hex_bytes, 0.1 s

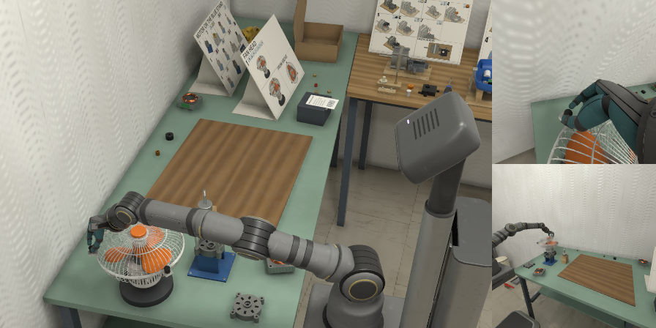R -416 1114 1174, -37 91 -21, -50 0 87, 9, tips 13 24 104, 13 54 105, 6 37 55. Base. Camera 1297, -1 59 81, 100 1 0

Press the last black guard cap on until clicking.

80B8077E1800800800F617FF8158008007EF800800800800800800800
